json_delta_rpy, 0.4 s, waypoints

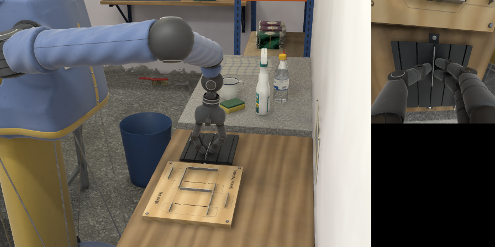R 584 121 34, -7 0 -100, -98 -16 7, 6, tips 0 -15 176, 15 14 178, -15 13 179. Base. Camera 1135 -1424 936, -34 83 -44, 93 36 -4

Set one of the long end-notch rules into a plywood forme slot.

{"arm": {"position": {"x": -0.7, "y": -0.1, "z": -0.9}, "rotation": {"roll": 0.0, "pitch": 0.2, "yaw": 0.0}, "grip": 0.00, "thumb": {"thumb_x": 0.0, "thumb_y": 6.3, "thumb_z": 0.1}, "index": {"index_x": 0.0, "index_y": -7.4, "index_z": 0.0}, "middle": {"middle_x": 0.0, "middle_y": -3.6, "middle_z": -0.9}}, "base": {"forward": 0.0, "left": -0.1, "turn_left": 0.0}}
